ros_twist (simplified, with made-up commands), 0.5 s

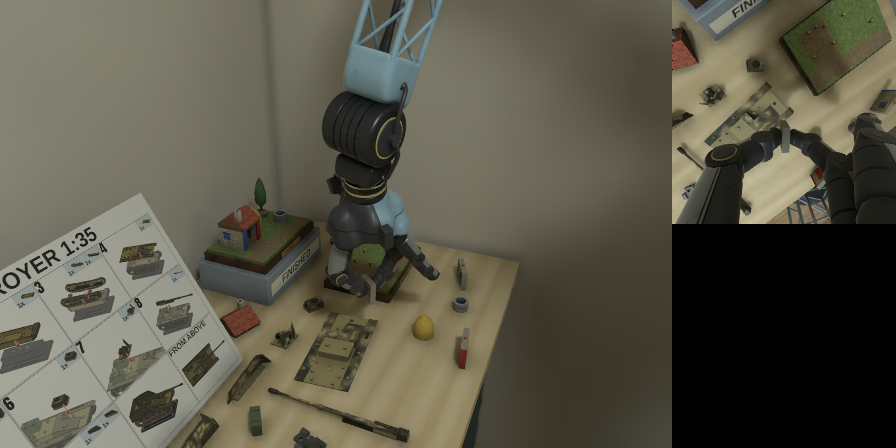R 443 474 104, 19 -7 -98, 30 -95 12, 2, tips 0 -13 175, 30 103 174, 0 13 177, -30 103 174. Camera -302 631 610, 88 -13 -47, -15 -99 -1

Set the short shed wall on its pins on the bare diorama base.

twist: {linear: {x: 0.137, y: 0.002, z: 0.002}, angular: {x: 0.01, y: 0.00, z: -0.71}}
gripper: {position: 0.000}
thumb: {thumb_x: 0.000, thumb_y: 0.000, thumb_z: 0.000}
index: {index_x: 0.000, index_y: 0.000, index_z: 0.000}
middle: {middle_x: 0.000, middle_y: 0.000, middle_z: 0.000}
ring: {ring_x: 0.000, ring_y: 0.000, ring_z: 0.000}
